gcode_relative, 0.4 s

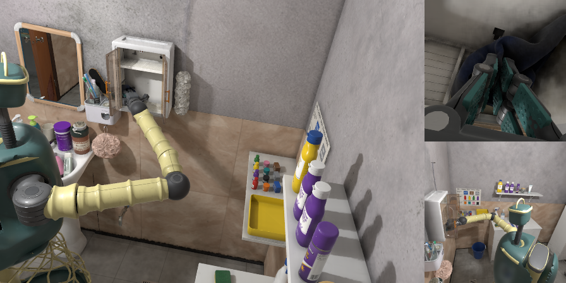R 651 305 1279, 16 98 -9, -1 -9 -100, 7. Base. Camera 14 -1268 2110, 52 65 -55, 82 -57 11

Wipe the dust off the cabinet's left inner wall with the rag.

G91 G1 X11.6 Y12.2 Z19.6 A3.6 B-0.5 C-4.3 S4.2
